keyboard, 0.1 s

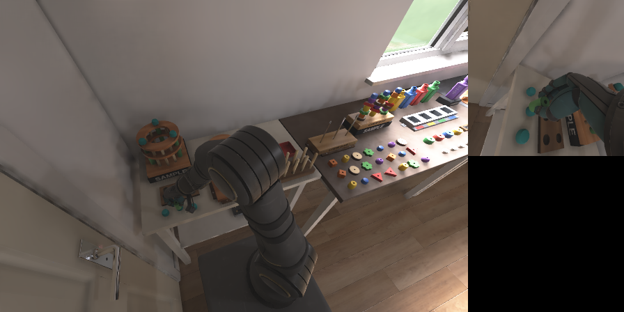R -210 646 318, 0 100 0, -98 0 18, 14, tips 13 25 104, 20 52 105, 5 51 105. Base. Camera 744, 0 76 64, 100 0 0

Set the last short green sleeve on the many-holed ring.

> d21 r8 w6 x14
